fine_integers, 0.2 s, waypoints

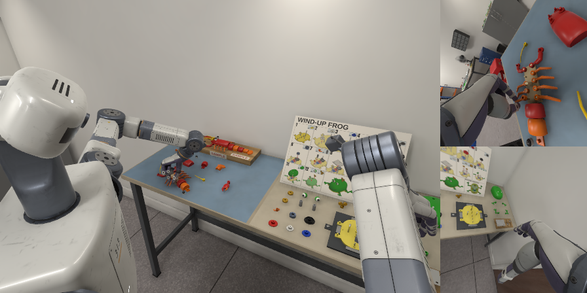R 633 -129 289, 0 0 -100, 100 0 0, 96, tips 15 -12 123, 21 106 124, 4 106 125, -13 107 122, -28 104 102. L 266 551 33, -24 -24 -94, 72 -70 0, 0, tips 15 -39 124, 16 -56 126, 7 -44 66, -10 -42 59, -21 -41 53. Base. Camera 228 -386 685, 24 85 -48, 96 -29 -3
63300,-12870,28868,-22212,-22216,-2,9600,1495,-1202,12307,2111,10564,12424,395,10632,12533,-1254,10667,12163,-2814,10435,10223,26590,55086,3348,27360,11576,-4799,0,1520,-3880,12399,1597,-5626,12558,666,-4424,6608,-985,-4174,5901,-2148,-4116,5318,0,0,0

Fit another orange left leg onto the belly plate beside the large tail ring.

63301,-12865,28869,-22212,-22210,-5,9600,1492,-1200,12307,2112,10562,12425,393,10631,12533,-1256,10666,12164,-2815,10434,10224,26489,55058,3247,28434,10488,-5291,0,1599,-4413,12229,1727,-5156,12387,657,-4417,6677,-992,-4194,5903,-2054,-4035,5469,-34,-25,-1
